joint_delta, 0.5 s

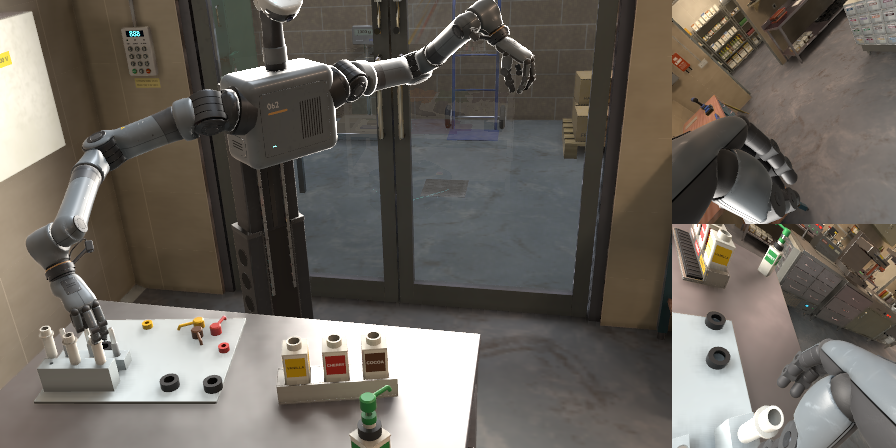R joints -49 62 37 92 102 -51 -46, 271 -675 1042, 0 1 -100, 100 9 0, 58, tips 17 9 124, 27 84 125, 6 84 125, -13 40 67. L joints -25 81 54 118 74 -91 37, 426 538 1379, 0 0 -100, -90 -44 0, 5, tips 17 -36 124, 24 -57 125, 6 -57 125, -13 -40 67. Torso joints 856. Base. Camera 1709 -929 1906, -75 49 -43, 57 82 -7

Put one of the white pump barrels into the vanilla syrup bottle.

R519492474486493510487482t500511500i499490500m500490500r500500501 L500500500500500500500501t500500500i500500500m500500500r500500500 B500500500
